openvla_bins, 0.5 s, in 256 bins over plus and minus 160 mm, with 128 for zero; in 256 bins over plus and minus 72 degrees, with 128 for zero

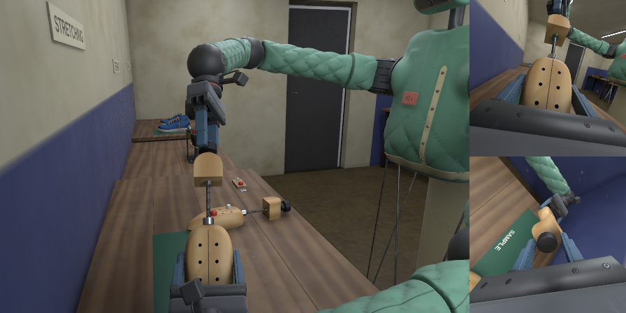R -55 -20 650, 4 92 -40, -29 -37 -88, 50. L -45 180 560, -7 -46 88, 100 -1 7, 85. Base. Camera 460, -1 -97 -26

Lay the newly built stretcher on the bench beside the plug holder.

147 89 127 128 128 128 116 126 121 147 125 127 127 174 128 128 128
